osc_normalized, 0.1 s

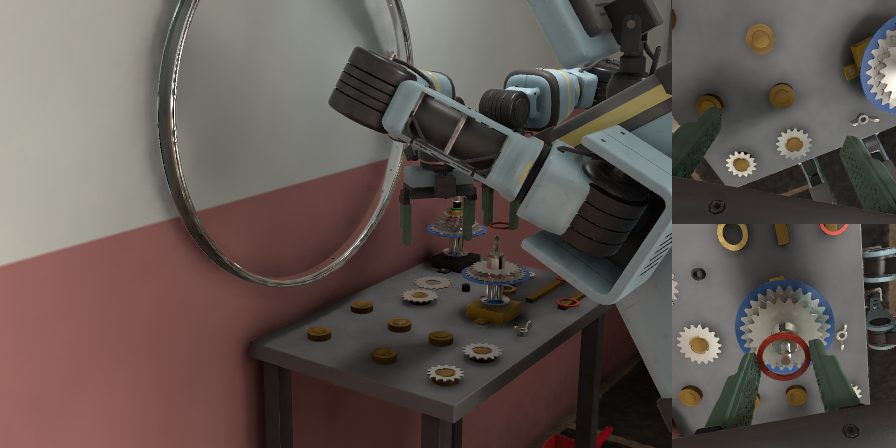R 409 -128 184, -1 0 -100, -100 -1 1, 42. L 441 44 190, 1 -1 -100, -62 -78 0, 100. Base. Camera -356 1330 620, 60 -76 -26, -79 -62 -1

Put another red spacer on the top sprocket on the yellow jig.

[0.000, 0.008, -0.081, 0.000, 0.000, 0.000, 0.46, 0.068, 0.108, -0.003, -0.006, 0.000, 0.022, -0.81, 0.000, 0.000, 0.000]
